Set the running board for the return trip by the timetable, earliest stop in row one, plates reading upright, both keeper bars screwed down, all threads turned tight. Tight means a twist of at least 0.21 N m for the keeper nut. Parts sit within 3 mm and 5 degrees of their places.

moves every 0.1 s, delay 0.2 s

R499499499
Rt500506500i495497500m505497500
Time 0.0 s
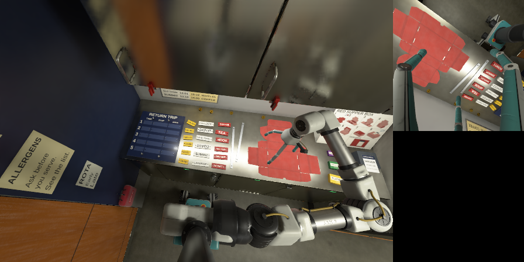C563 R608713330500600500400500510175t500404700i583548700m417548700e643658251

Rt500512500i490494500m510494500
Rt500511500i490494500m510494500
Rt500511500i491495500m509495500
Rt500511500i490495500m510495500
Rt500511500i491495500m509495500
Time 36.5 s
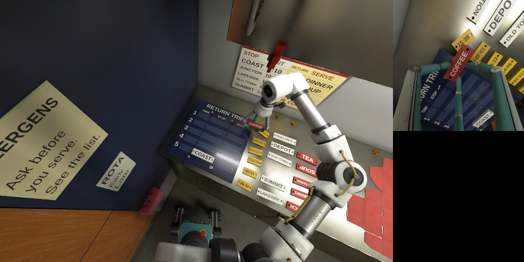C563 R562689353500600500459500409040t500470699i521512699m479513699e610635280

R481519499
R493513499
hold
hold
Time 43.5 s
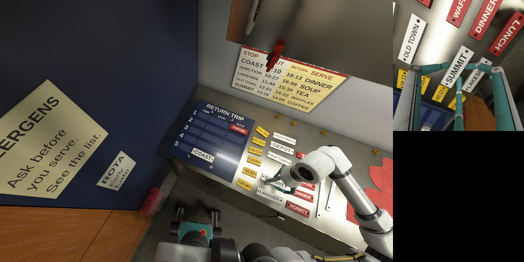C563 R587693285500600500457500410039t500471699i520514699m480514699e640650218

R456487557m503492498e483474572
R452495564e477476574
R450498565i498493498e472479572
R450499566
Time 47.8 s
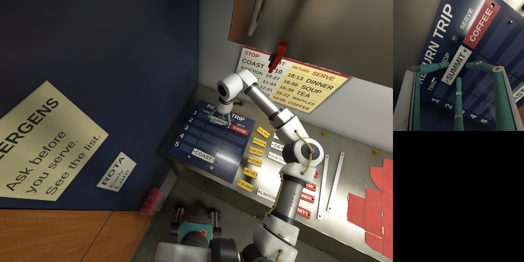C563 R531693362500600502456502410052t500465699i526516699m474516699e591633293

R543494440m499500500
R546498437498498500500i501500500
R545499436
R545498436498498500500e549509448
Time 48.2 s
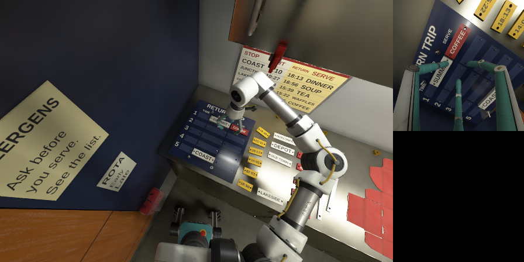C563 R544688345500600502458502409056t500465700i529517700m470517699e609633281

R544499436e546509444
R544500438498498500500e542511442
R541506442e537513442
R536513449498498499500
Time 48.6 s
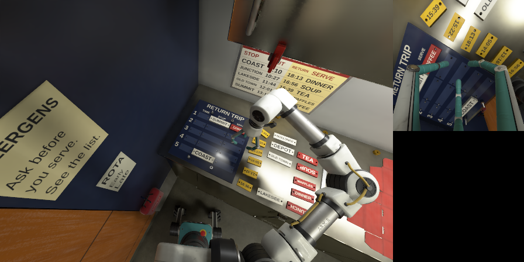C563 R559688324500600502460501409056t500465700i530517700m470517699e625636262

R524520464
R512523480
R503517492
R500508498500500500500
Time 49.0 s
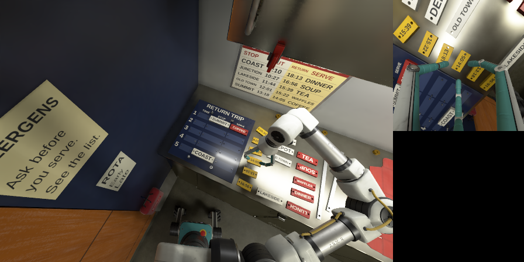C563 R570693309500600501461501408056t500465700i530517700m470517699e633641249

hold
hold
hold
hold
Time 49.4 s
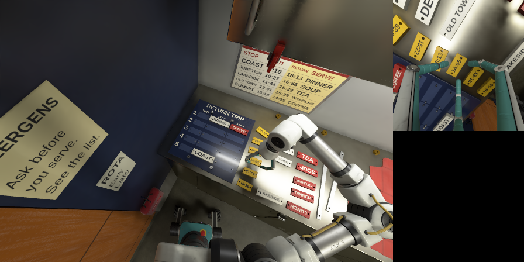C563 R571696308500600500462500408056t500465700i530517700m470517699e633642248

hold
R499499500
hold
hold
R499499499
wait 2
R498504498
R498509497
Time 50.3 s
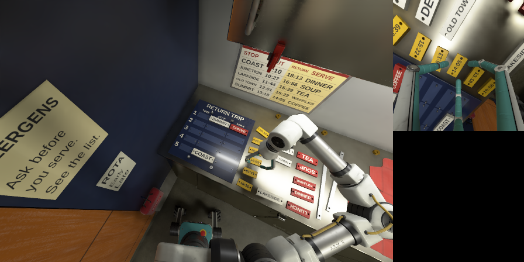C563 R571697308500600500462500408056t500465700i530517700m470517699e633642248

R498513498
R498514498
R499512499
R499508499
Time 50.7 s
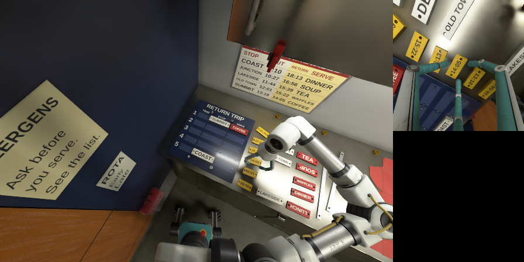C563 R571700308500600500462500408056t500465700i530517700m470517699e634643247

R499504499
hold
hold
hold
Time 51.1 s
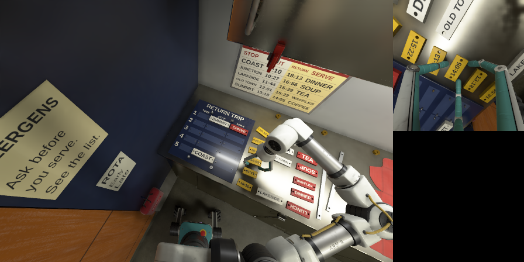C563 R571703308500600500462500408056t500465700i530517700m470517699e634644247

Rt500503500i497499500m502499500
Rt500505500i495498500m504498500
Rt500505500i495498500
Rt500505500i496497500m504498500
Rt500505500i497498500m504498500
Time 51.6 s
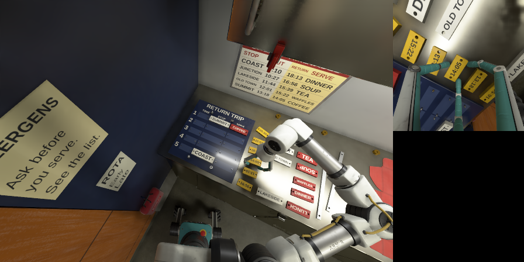C563 R571703308500600500462500408048t500469700i526515700m474515699e634644247

Rt500501499i498498499m501499500
Rt500505499i493495498m505496499
Rt500508498i490493497m508494498
R499497499i492495498
R499488499t500510498i494494498m506495498
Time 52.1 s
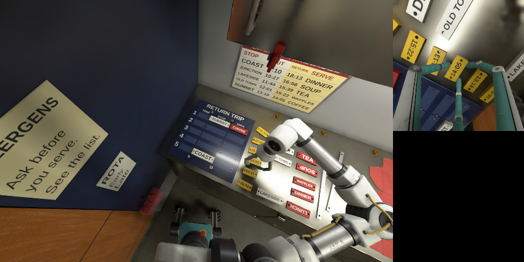C563 R571703308500600500462500408043t500471699i522514699m477514699e634644247

R497476501i496493499m504495499
R489462509t500509498m503494499
R479455521500501500500i496492498
R463464537e473478547
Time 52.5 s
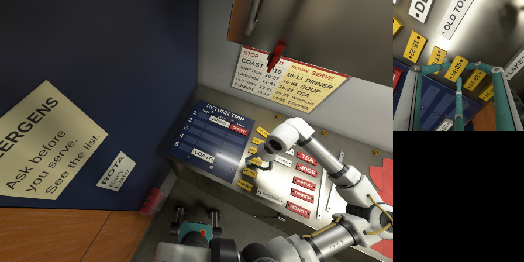C563 R571699308500600500462500408040t500471699i521514699m479514699e633642249

R451480549e464480557
R442493557500501500500
R440498560500502500500
R440499561i497492499m502493499
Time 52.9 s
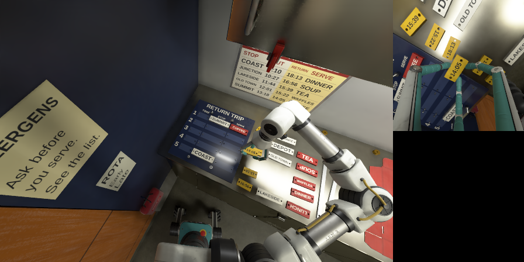C563 R559688321500600500461500408039t500471699i520514699m479514699e621635267

R440499561501502500500
R439499561
R439499560
R440499560501501500500
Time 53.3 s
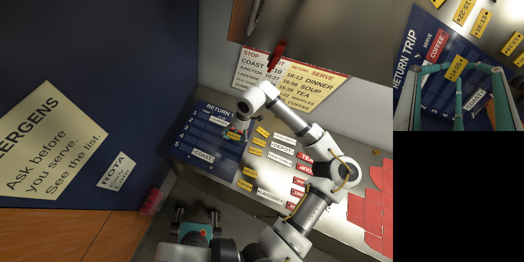C563 R539688341500600499459499409040t500471699i521513699m479513699e601632287

R441500560501502500500
R443503558
R448509553502502500500i498492499m501493499
R462517537
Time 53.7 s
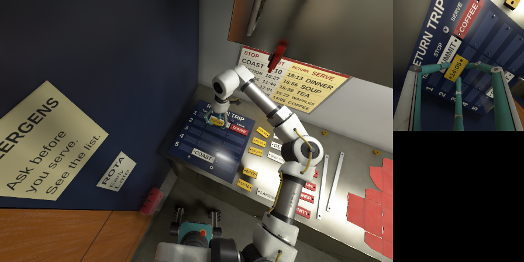C563 R519688362500600498457498410040t500471699i521513699m479513699e575632300

R478522521
R492517509
R498509502
hold
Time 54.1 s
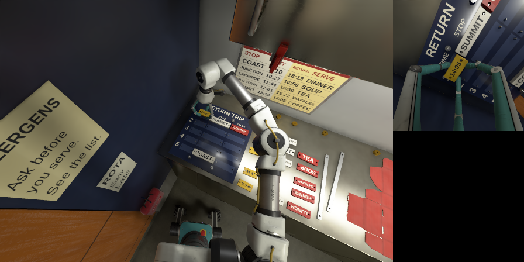C563 R508694374500600499456499410040t500471699i521513699m478513699e562635304

hold
R499499499
hold
R499501499501499499500
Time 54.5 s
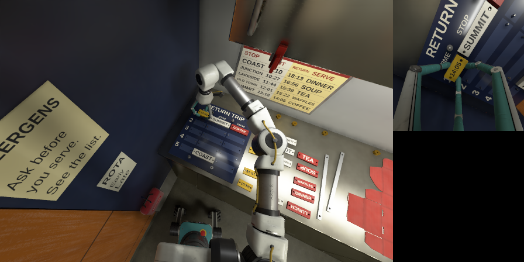C563 R507696375500600500456500410040t500471699i521513699m478513699e562635305

R499503499502498498500
R500506499502498498500
R500507499
R500508499
R499508499
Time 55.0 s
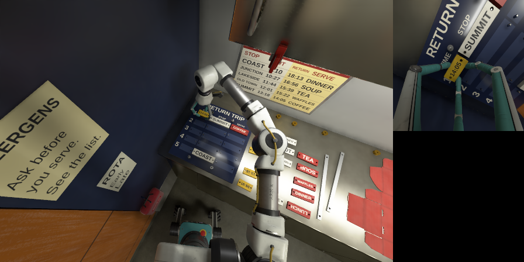C563 R508698375501600502458502409040t500471699i521513699m478513699e563636305

R499506499
hold
hold
hold
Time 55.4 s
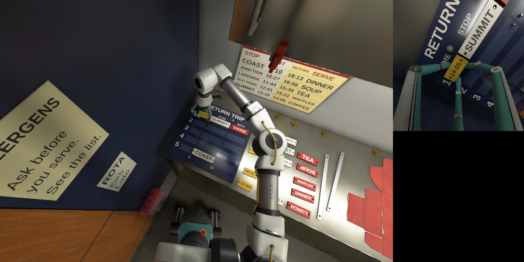C563 R508700375502600502458502409040t500471699i521513699m478513699e563637305

hold
Rt500507499i498494499m501495499
Rt500502500i499498500m500498500
Rt500499500i501500500m499500500
R499498499i502501500m499501500
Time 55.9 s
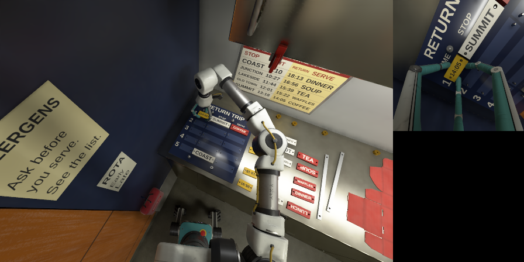C563 R508700375501600502458502409042t500469700i521514699m478513699e563637305

R499489499t500499500m498501500
R501478496t500498500i503501500m497501500
R513467487t500494499i507503500m493503500
R528464475t500496499i507503500
R546473462t500499500e559484479
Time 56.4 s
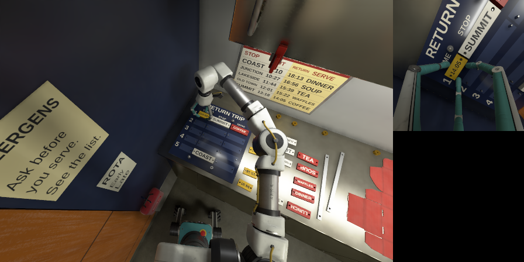C563 R509695374502600502458502409049t500466699i525515699m474515699e564634304

R558485453e572491472
R564494448499499500500i501500500e577500466
R566497446t500501500e575505461
R566499446
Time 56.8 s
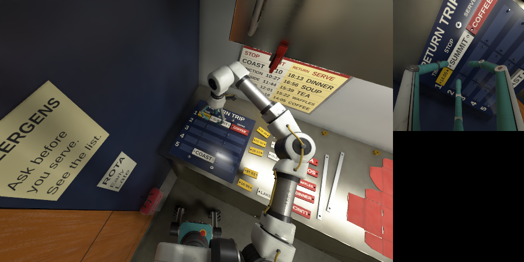C563 R527688361501600503458503409056t500465699i530517699m471517699e587630295

R566498445
R565498445498499500500
R565498446
R565499446
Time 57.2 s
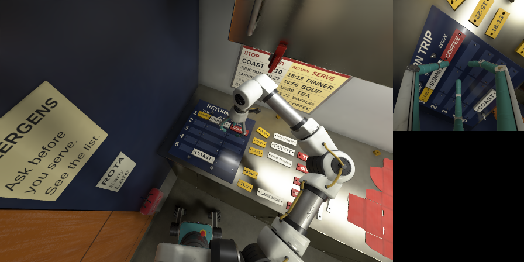C563 R549688342501600502459503409056t500465699i530517699m470517699e610632279

R565499446
R565499446499499500500e544513433
R565499446
R565498446
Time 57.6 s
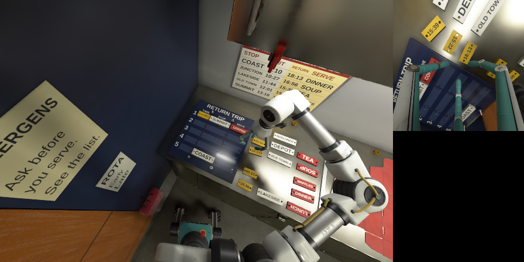C563 R571688325501600502460502409056t500465699i530517699m470517699e627637258

R565499446
R565498446
R566498446
R566498446499499500500
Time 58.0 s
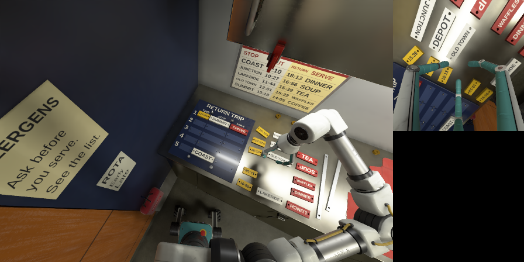C563 R596688305500600502460502408056t500465699i530517699m470517699e638643235

R565500446
R561505448
R555511453
R539518467e498518458
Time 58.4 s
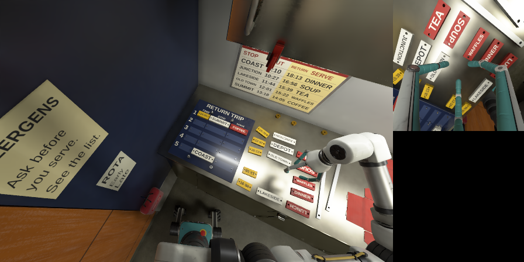C563 R616689290500600501461501408056t500465699i530517699m470517699e641651211

R522523481499500499500e498513474
R508518492e499508488
hold
R499502499
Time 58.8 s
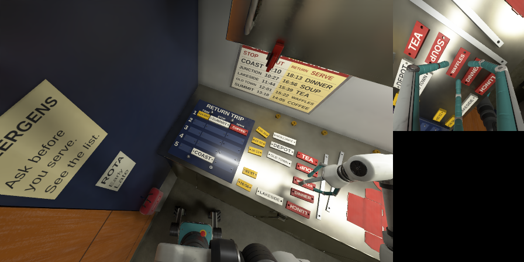C563 R626695281500600500461500408056t500465699i530517699m470517699e639655199

hold
hold
hold
R498504498
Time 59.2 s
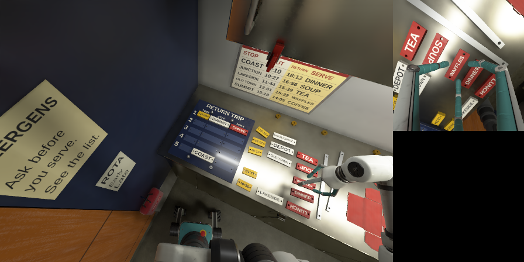C563 R627696281500600500461500408056t500465699i530517699m470517699e640655199

R497510498
R497514498
R498514499
R499511499
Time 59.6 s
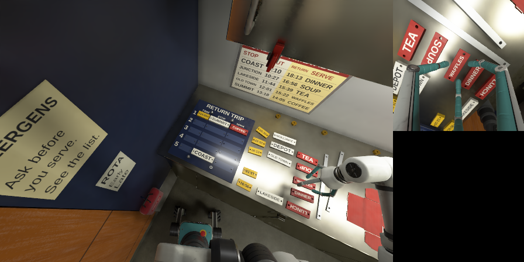C563 R626699281500600500461500408056t500465699i530517699m470517699e639656198

R499508499
hold
hold
hold
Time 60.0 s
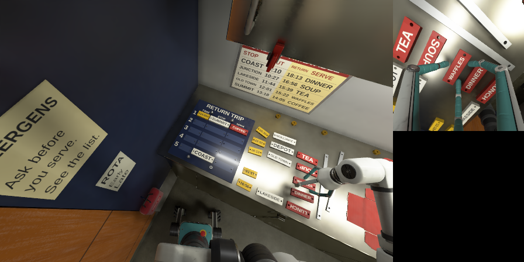C563 R626703281500600500461500408056t500465699i530517699m470517699e639656197

hold
Rt500505500i496498500m503498500
hold
Rt500505500i496498500m503498500
Rt500505500i496498500m503498500
Rt500499500i496497500m503498500
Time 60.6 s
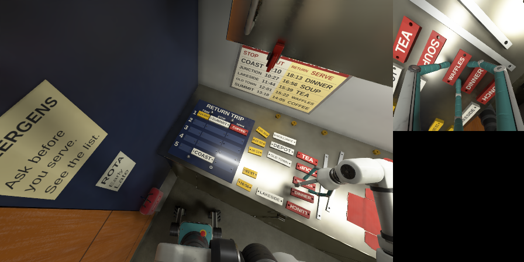C563 R626703281500600500461500408048t500470699i526516699m473515699e639656196

Rt500502499
Rt500508498i493495498m507496498
Ri493495497m508496498
R499493499t500509498i492494497m508495498
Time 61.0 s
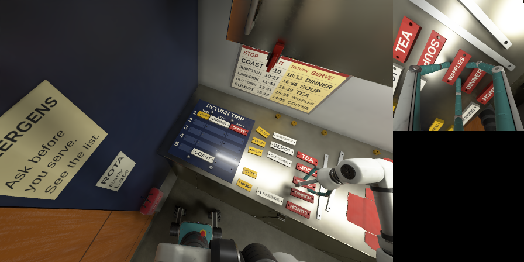C563 R626703281500600500461500408043t500471699i523514699m476514699e639656196

R499482499i493493498m505495499
R492468504i495494499m503494499
R480457513
R464459526
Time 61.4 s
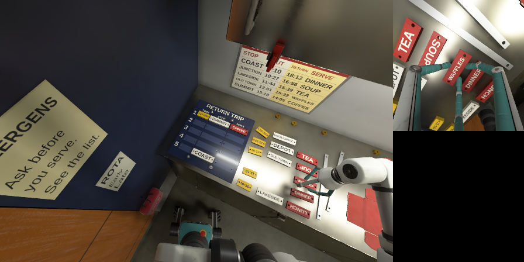C563 R626698281500600500461500408040t500471699i520514698m479514698e639655198

R448472538
R436487547499501500500i496493498e500478563
R430495551e495476567
R428498552500502500500e490476569
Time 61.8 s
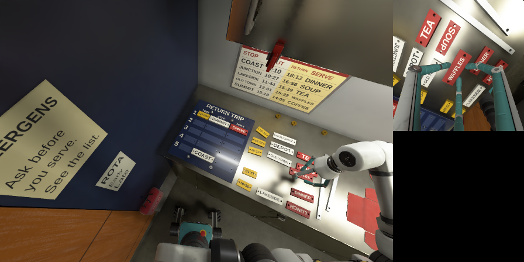C563 R608688295500600500460500408040t500471699i520514699m479514698e640649216

R428499551e484478570
R428499552e479480570
R428499552501501501500i497492499m502494499e473481570
R428498552501502501500
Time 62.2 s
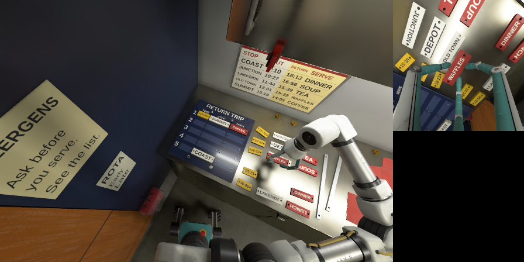C563 R584688312501600499459500409040t500471699i520514698m479514698e635641241

R428499551
R430501551
R432505549501501500500
R444512540
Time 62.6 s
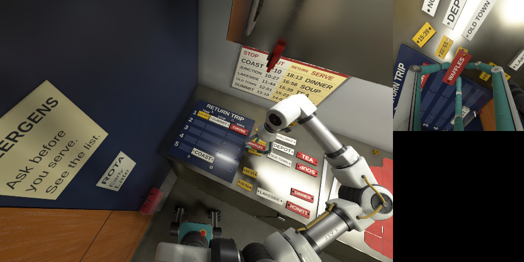C563 R564688328500600499458499409040t500471699i521513699m479513698e623635265

R463520525
R481521512
R494514503i497493498m501494499
hold
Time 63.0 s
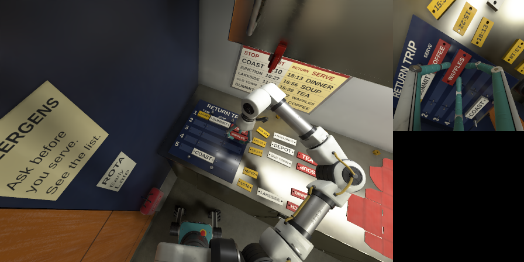C563 R550694338501600499457500410040t500471699i521513699m479513698e613636278

R499501499
hold
hold
R500501499
R500503499501500500500
